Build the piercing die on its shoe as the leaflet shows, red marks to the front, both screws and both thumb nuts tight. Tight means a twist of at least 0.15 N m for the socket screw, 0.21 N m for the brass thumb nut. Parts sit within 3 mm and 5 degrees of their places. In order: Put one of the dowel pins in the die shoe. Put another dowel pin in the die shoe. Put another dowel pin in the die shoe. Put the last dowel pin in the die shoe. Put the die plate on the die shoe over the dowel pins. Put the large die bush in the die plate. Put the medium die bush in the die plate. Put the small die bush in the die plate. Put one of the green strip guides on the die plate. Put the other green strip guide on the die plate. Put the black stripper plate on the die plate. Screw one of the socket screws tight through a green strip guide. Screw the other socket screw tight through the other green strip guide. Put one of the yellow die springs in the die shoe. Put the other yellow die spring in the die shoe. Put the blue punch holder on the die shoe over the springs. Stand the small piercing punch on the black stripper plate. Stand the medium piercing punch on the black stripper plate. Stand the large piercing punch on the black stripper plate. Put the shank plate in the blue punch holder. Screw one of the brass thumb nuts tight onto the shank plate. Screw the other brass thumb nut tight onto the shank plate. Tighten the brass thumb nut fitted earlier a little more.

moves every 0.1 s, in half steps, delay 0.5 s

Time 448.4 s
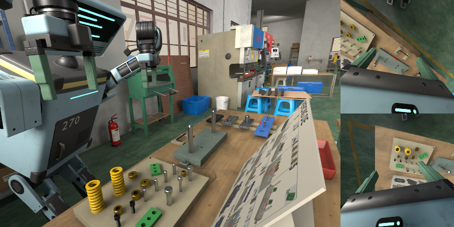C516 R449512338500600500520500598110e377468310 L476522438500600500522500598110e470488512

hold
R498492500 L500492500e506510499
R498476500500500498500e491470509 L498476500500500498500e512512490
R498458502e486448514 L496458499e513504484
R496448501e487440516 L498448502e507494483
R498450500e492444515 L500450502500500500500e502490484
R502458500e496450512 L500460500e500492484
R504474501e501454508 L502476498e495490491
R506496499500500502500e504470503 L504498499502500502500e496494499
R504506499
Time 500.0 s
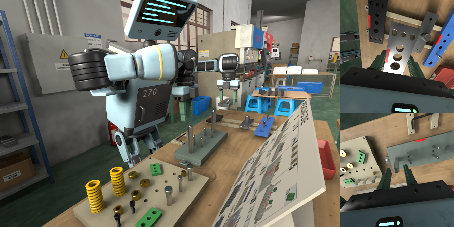C516 R510553406501600500559500581034e443501367 L574557483500600501580501441058e590506558

R442506417 L434494415e473490397
R441510419 L432494415e466494400
R443518419 L432494415e458496401
R445526421 L435498418e453496408
R448540426 L444518427e455506423
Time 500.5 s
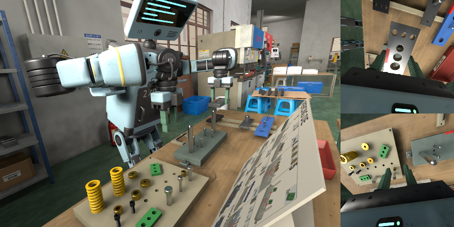C516 R493553382501600500559500581034e418503365 L556552460500600501580501441058e590503529

R453552434500500500500 L454542439e460520440
R467566453 L471566461498500500500e473534462
R480572469 L488576482e488540484
R492560487 L499566496e497536495
R498540498 L502544502e500524500
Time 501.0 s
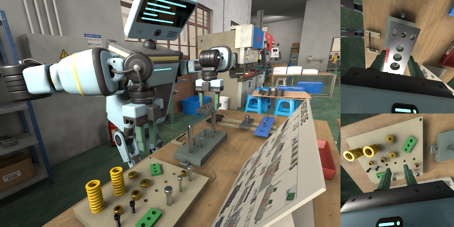C516 R477557359500600500559500581034e401506368 L537552437500600501580501440058e580502501

R500522500 L502520502e500512500
R500512500 L502506502e500504500
L500498502e500498500
Le500498500
hold
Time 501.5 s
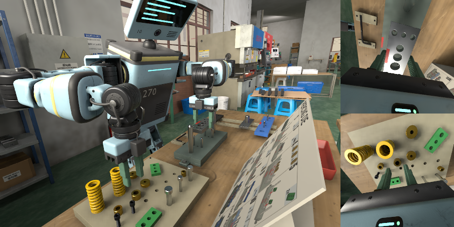C516 R469574347500600500559500581034e396510370 L530569427500600500580501440058e573511491

hold
hold
L500496500
L500498502502500498500
L499500504
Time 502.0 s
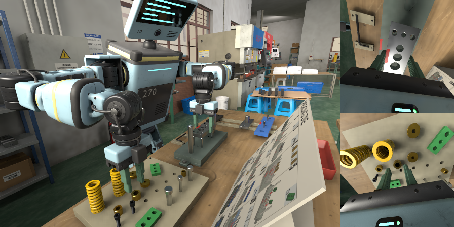C516 R469578347500600499559500581034e396511370 L530573427500600500580500440058e573513491

L500502502
L500506500
L500506500
L500506500
L500504500
L500506502
L500506502
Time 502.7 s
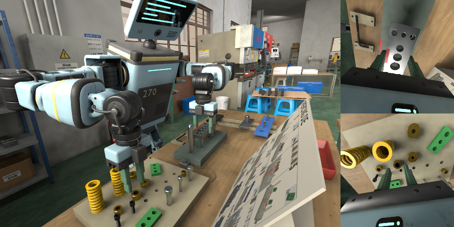C516 R469578347500600500559500581034e396511370 L530574428500600501580501440058e573513491

L500506500
L500504500
L498504500
L500506500
L500506500
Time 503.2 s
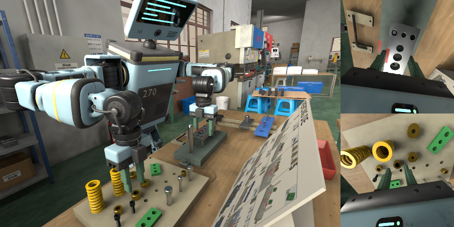C516 R469578347500600500559500581034e396511370 L530577428500600501580500440058e573515491

L500504500
L500504500
L500506502
L498506502
L500506500
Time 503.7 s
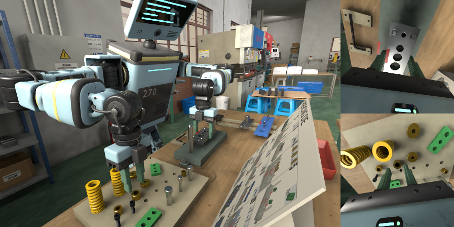C516 R469578347500600500559500581034e396511370 L530580428500600501580501440058e573517491

L500506500
L500504500
L500502500
hold
hold
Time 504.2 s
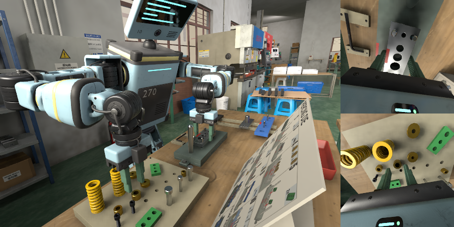C516 R469578347500600500559500581034e396511370 L530583428500600501580501440058e573519491

hold
R500516502 L500502502500500498514
R500530502 L500502502500500498509
R500532500
R500526498
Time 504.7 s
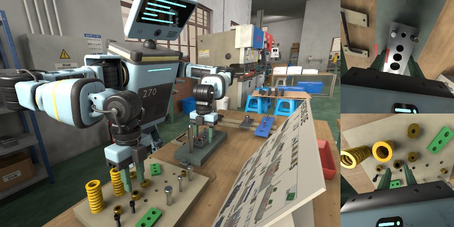C516 R469578348500600499559500581034e396511370 L530585428500600501580501440058e572520491

R500516500
R500506500 L500500500
R500502500
hold
hold
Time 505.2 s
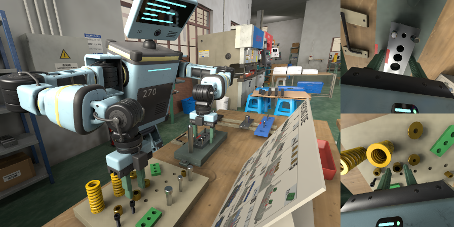C516 R469583348500600500559500581034e397512370 L530585428500600501580500440067e572520491

R500498500500500500466
hold
hold
R500500500
hold
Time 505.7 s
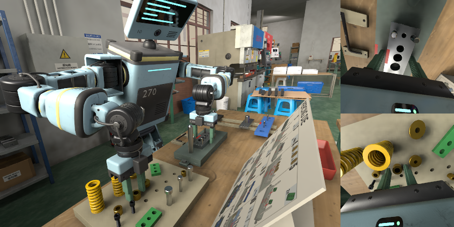C516 R469585348500600499559500581034e397513370 L530585428500600501580500440067e572520491

hold
R500480500 L500478500
R502456502 L500452502e504468501
R507430509 L505426509e509452505
R512414518 L507410519502500500505e516448515
R523410534502500502500 L515406537
R534416545 L522412554500500500500
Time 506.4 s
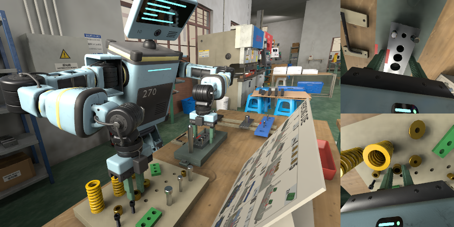C516 R469585348500600500559500581024e397513370 L530585428500600501580500440067e572520491

R546430557501500504500 L530430571
R553446568503500505500e553476486 L536450584
R558460575 L541468593
R559470578502500502500 L542482599
R561482580503500505500 L542494601e535498606
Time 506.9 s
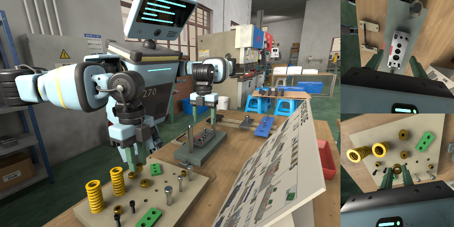C516 R473564353500600500559500581024e397508369 L533563434501600501580500440072e576508495

R563486580 L542500601e526498609
R565492580502500502500 L542504601e519504616
R565496582504500503500 L542506601e510508623
R563500582504500503500 L544510600e500512623
R563502580504500503500 L542518597500500502500e487514626
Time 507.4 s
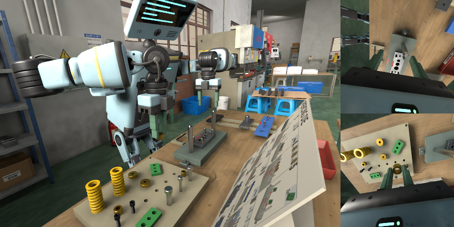C516 R489552373497600502559500581024e412503366 L543552458501600500580500440072e587503517

R563502580 L540528597
R563504580502500502500e593492526 L539538593
R561520578e589500529 L534554582
R558536573504500503500e580512530 L529568567
R546556557 L519578547
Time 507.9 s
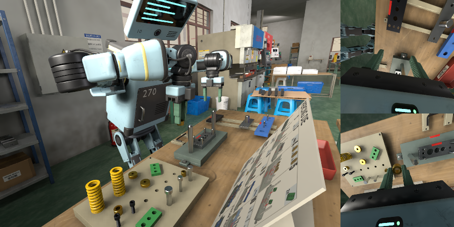C516 R506550396494600505559500581024e435501366 L555554486501600500580500440072e591504550

R536570542502500500500 L512580528
R522580526 L506566513
R512582514 L503546505
R505564507 L500526500
R502542502 L500510498
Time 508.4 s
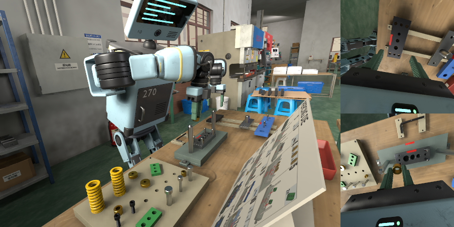C516 R523556417491599507559500581024e460502373 L564568508500600500580500440072e582510581

R500524498 L500504500
R498512500
R500504500
hold
hold
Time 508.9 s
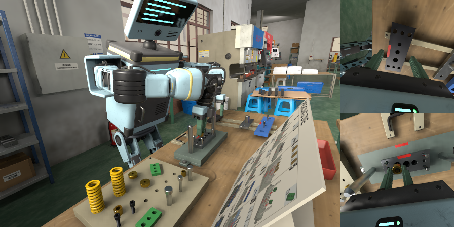C516 R527576423491599507559500581024e468513377 L565582511500600500580500440072e580514585

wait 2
R500500498
R502506498502500502500
R502510500
R502508500
R500506500
R502504500
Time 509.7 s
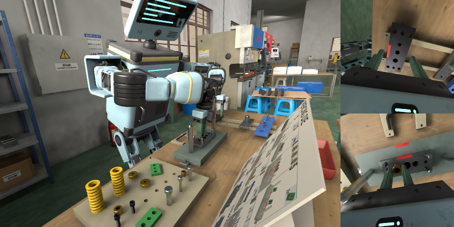C516 R527578423491599507559500581024e468515377 L565582511500600500580500440072e580514585

R502502500
R502502500
R502504498
R500504498
hold
